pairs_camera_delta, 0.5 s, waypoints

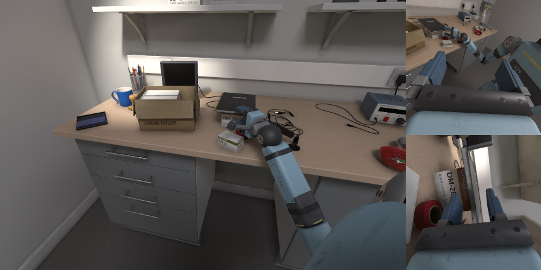R 153 -80 738, -37 -49 79, 0 -85 -53, 46. L -344 -86 235, 92 -13 37, 39 38 -84, 94. Camera 1411, 0 -85 -53

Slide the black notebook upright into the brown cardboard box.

R: position x=-17 y=-17 z=+36 rotation rx=-0.1 ry=+0.0 rz=+0.0 grip=-14 | L: position x=+0 y=+0 z=+0
